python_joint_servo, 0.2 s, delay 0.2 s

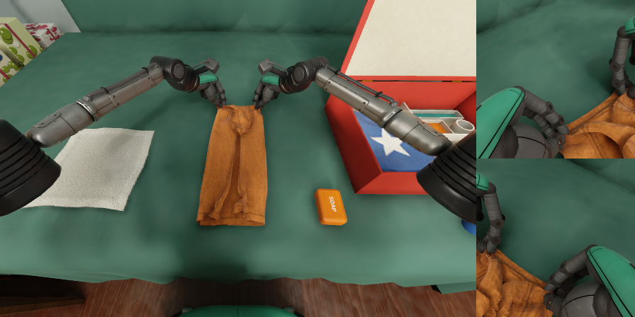R joints 95 23 -70 57 71 -45 25, 786 -68 16, -6 34 -94, 98 18 0, 0, tips 19 45 122, 23 57 126, 6 53 123, -10 43 56, -22 41 51. L joints 98 21 -76 53 78 -42 20, 791 60 16, -7 -34 -94, -98 22 0, 0, tips 17 -48 121, 25 -55 125, 6 -56 124, -10 -43 56, -22 -42 51. Torso joints 21. Base. Head 0 27. Camera 294 0 435, 56 0 -83, 0 -100 0
right.servo_j([1.659, 0.401, -1.225, 0.989, 1.231, -0.786, 0.442])
right.gripper.move(0.000)
right.move_thumb(0.019, 0.045, 0.122)
right.move_index(0.023, 0.057, 0.126)
right.move_middle(0.006, 0.053, 0.123)
right.move_ring(-0.010, 0.043, 0.056)
right.move_little(-0.022, 0.041, 0.051)
left.servo_j([1.718, 0.373, -1.324, 0.919, 1.369, -0.740, 0.357])
left.gripper.move(0.000)
left.move_thumb(0.017, -0.048, 0.121)
left.move_index(0.025, -0.055, 0.125)
left.move_middle(0.006, -0.056, 0.124)
left.move_ring(-0.010, -0.043, 0.056)
left.move_little(-0.022, -0.042, 0.051)
torso.move(0.021)
base.move(0.000, 0.000, 0.000)
head.move(-0.001, 0.479)

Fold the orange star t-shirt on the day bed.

right.servo_j([1.669, 0.426, -1.218, 1.037, 1.231, -0.818, 0.457])
right.move_thumb(0.020, 0.071, 0.108)
right.move_index(0.020, 0.038, 0.118)
right.move_middle(0.005, 0.040, 0.116)
right.move_ring(-0.010, 0.042, 0.056)
right.move_little(-0.021, 0.041, 0.051)
left.servo_j([1.733, 0.408, -1.325, 0.987, 1.348, -0.771, 0.406])
left.move_thumb(0.019, -0.069, 0.109)
left.move_index(0.021, -0.040, 0.117)
left.move_middle(0.005, -0.042, 0.117)
left.move_ring(-0.010, -0.042, 0.056)
left.move_little(-0.021, -0.041, 0.052)
